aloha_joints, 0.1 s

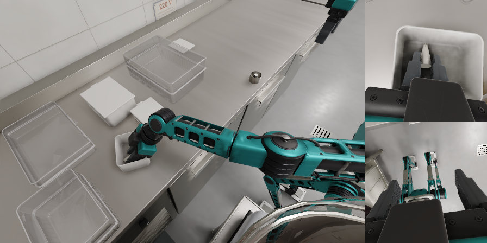R joints 132 33 -98 98 -53 100 -113, 379 -115 238, 0 0 -100, 0 -100 0, 94. L joints 94 43 -109 27 -101 56 -132, 635 626 30, 35 51 -79, 82 -57 0, 20. Torso joints 140. Camera 311 676 589, 42 -40 -81, -72 -69 -4
[1.632, 0.746, -1.910, 0.477, -1.766, 0.981, -2.300, 0.22, 2.301, 0.569, -1.705, 1.716, -0.925, 1.743, -1.979, 1.00, 0.140]

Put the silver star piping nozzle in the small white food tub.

[1.632, 0.746, -1.910, 0.478, -1.766, 0.981, -2.299, 0.00, 2.301, 0.569, -1.705, 1.716, -0.925, 1.743, -1.979, 1.00, 0.140]
